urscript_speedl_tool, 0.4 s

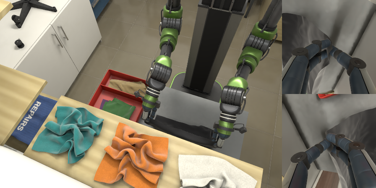R -37 932 378, -13 94 -31, 50 34 80, 0, tips 0 -6 146, 12 4 148, -12 4 148. L 259 943 255, -13 94 -32, -21 -34 -92, 0, tips 0 4 146, 12 -5 148, -12 -5 148. Base. Camera 1183, -7 88 48, 100 8 0

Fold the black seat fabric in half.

speedl(in_tool([-0.002, -0.013, -0.051, 0.00, 0.00, 0.00]), a=5) # right
rq_move(255) # right
set_thumb([0.000, 0.000, 0.000]) # right
set_index([0.000, 0.000, 0.000]) # right
set_middle([0.000, 0.000, 0.000]) # right
speedl(in_tool([-0.001, 0.011, -0.053, 0.00, 0.00, 0.00]), a=5) # left
rq_move(255) # left
set_thumb([0.000, 0.000, 0.000]) # left
set_index([0.000, 0.000, 0.000]) # left
set_middle([0.000, 0.000, 0.000]) # left
set_base([0.000, 0.000, 0.000])
